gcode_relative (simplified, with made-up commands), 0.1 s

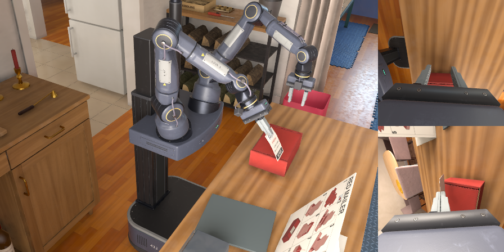R 483 -149 184, 67 2 -74, -74 -2 -67, 0. L 496 190 162, -1 0 -100, 100 -3 -1, 50. Base. Camera 783 -1352 990, -39 74 -55, 87 49 3

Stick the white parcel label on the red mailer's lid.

T1 G91 G1 X2.0 Y24.6 Z-0.7 A0.0 B0.0 C0.0 S0.4
